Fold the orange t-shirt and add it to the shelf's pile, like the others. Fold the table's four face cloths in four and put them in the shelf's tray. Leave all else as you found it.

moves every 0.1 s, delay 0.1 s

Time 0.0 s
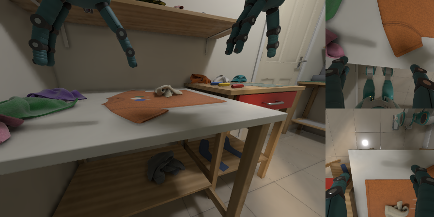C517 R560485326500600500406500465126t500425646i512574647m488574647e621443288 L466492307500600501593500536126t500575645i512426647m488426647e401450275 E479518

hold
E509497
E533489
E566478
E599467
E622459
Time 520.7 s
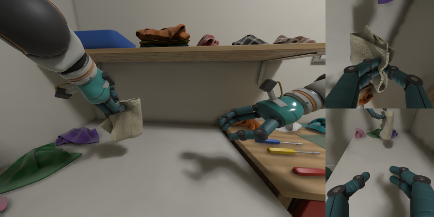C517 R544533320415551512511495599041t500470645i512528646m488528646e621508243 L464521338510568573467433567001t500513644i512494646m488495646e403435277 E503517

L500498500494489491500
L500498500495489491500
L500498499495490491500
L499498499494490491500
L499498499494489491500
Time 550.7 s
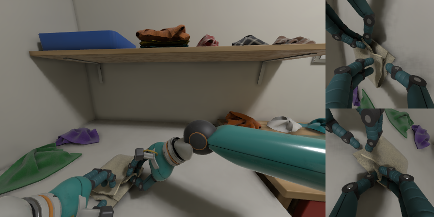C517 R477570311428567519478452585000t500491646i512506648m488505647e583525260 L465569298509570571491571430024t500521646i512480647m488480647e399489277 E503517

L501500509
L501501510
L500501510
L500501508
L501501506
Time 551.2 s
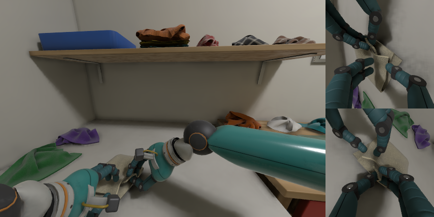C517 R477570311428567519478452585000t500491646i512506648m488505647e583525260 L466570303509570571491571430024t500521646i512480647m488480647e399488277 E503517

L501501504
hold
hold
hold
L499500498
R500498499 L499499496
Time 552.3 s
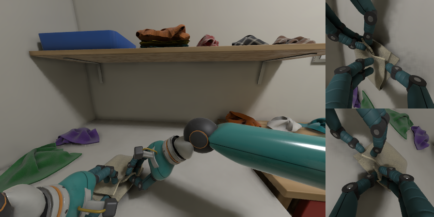C517 R476566314428567519478452585000t500491646i512506648m488505647e583523265 L465567304509571570491571430024t500521646i512480647m488480647e398487281 E503517

R500496499 L499499491
R500496499 L499500493
R500497499 L499500495499501500500
hold
hold
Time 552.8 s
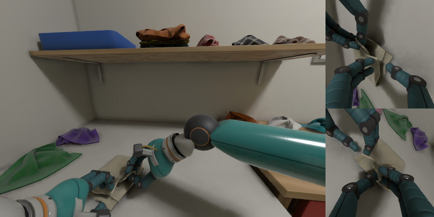C517 R476564313428567519478452585000t500491646i512506648m488505647e584522265 L464567300510571569490570429024t500521646i512480647m488480647e397487280 E503517

hold
L501500502
L501500503
L500500505
L500500507501500500500
L500500508
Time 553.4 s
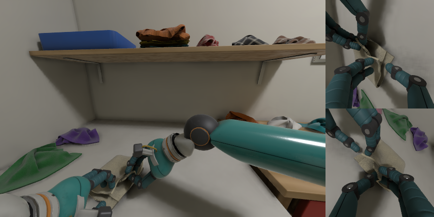C517 R476564313428567519478452585000t500491646i512506648m488505647e584522265 L464567302510571570490570430024t500521646i512480647m488480647e397487280 E503517

L500500508
L500500507e503495503
L500500504e503496503
Le501499501
hold
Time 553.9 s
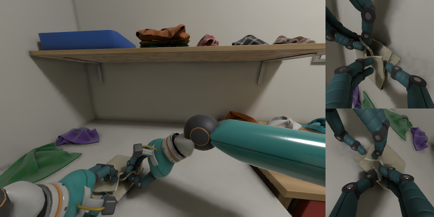C517 R476564313428567519478452585000t500491646i512506648m488505647e584522265 L464567305510571570490571430024t500521646i512480647m488480647e398485281 E503517

L500500500
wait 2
L500501501
L500502502
L501502503
L501502502
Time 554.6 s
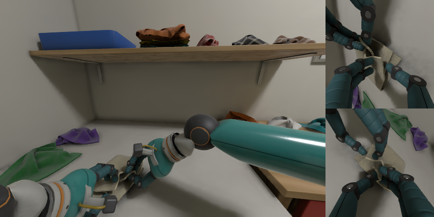C517 R476564313428567519478452585000t500491646i512506648m488505647e584522265 L464568306510571570490571430024t500521646i512480647m488480647e398485281 E503517

L500502501
hold
L500500500
hold
Rt500516493i500486494m500489495 Lt500495500i500504500m500505500
Rt500519491i500484493m500487494 Lt500494500i500505500m500506500
Rt500519490i500483492 Li500505500m500506500
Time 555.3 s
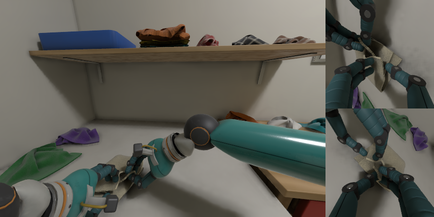C517 R476564313428567519478452585000t500492647i512506648m488505647e584522265 L464568307510571570490571430018t500518646i512482647m488483647e398486281 E503517

Rm500486493 Lt500494500i500505500m500506500
Lt500494500i500505500m500506500
Lt500494500i500505500m500506500
Lt500494500i500505500m500506500
Lt500494500i500505500m500506500
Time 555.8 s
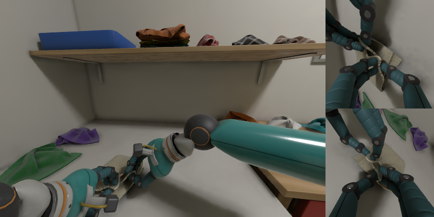C517 R476564313428567519478452585000t500492646i512505648m488505647e584522265 L464568307510571570490571430002t500509646i512489647m488491647e398486281 E503517

Lt500494500i500505500m500506500
Lt500494500i500506500m500507499
Lt500494499i500506500m500508499
Lt500497498i500507499
Lt500495498i500504499m500505498
Lt500488495i500508496m500510495
Lt500481491i500512494m500514493
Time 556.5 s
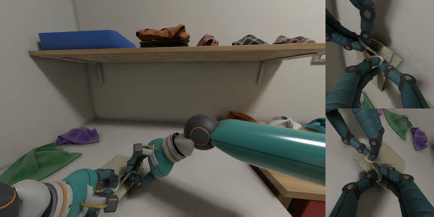C517 R476564313428567519478452585000t500492646i512505648m488505647e584522265 L464568307510571570490571430000t500506647i512493648m488495648e398486281 E503517

Lt500478488i500516492m500517491
Lt500479489
hold
Li500515493
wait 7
R501498500501499499500 L499497500499500500500
R502495499502497498500 L498494500499500499500
R503491499503496497500 L497490501499500498500
R504490498503495497500 L495488501498500497500
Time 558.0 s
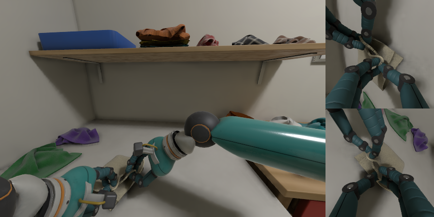C517 R477562313429568518474450583000t500492646i512505648m488505647e584520266 L464565307511571569491570429000t500505646i512493648m488496648e396483281 E503517

R504489498503494496500 L495486500497500496500
R504489499504494496500 L495486500497500496500
R504488499504494496500 L495486501498501497500e489482493
R505489499504494496500 L495486501498501497500e490482493
R505488499504494496500 L496486501498500496500e489483492
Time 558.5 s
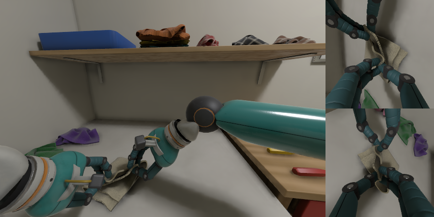C517 R480556312432572516461447575000t500492646i512505648m488504647e587514269 L461558307516573566495567426000t500505646i512493648m488496648e389474277 E503517

R504490498503494496500 L496488500497500496500
R503490499503495497500 L496489500
R502494499502497498500 L497493500499501498500
R501497500 L499496501
hold
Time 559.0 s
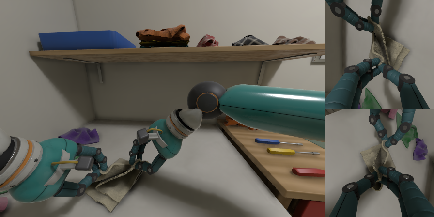C517 R482554307435574515453445570000t500492646i512505648m488504647e588513267 L460555303521575563497565424000t500505646i512493648m488496648e386471269 E503517

L500500500
hold
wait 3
R501498500502498499500 L499498501499500500500
R501495499503495498500 L497495502498500499500
R502493498504493497500 L496493504498501498500
